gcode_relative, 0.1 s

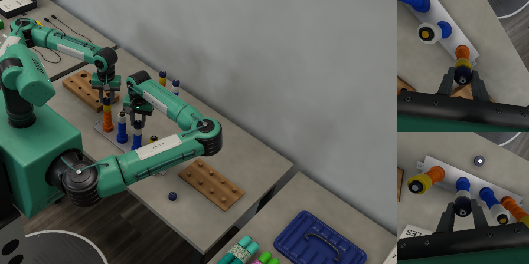R 498 -44 176, 0 0 -100, -54 84 0, 30. L 499 137 175, 0 0 -100, -65 76 0, 30. Base. Camera -439 -969 1477, 59 40 -71, 65 -75 12

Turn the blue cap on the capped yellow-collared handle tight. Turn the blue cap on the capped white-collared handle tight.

T1 G91 G1 X0.1 Y0.0 Z0.0 A-0.2 B0.3 C-11.8 S24.2
T2 G91 G1 X0.7 Y0.1 Z-0.1 A-0.2 B0.0 C-11.7 S22.6
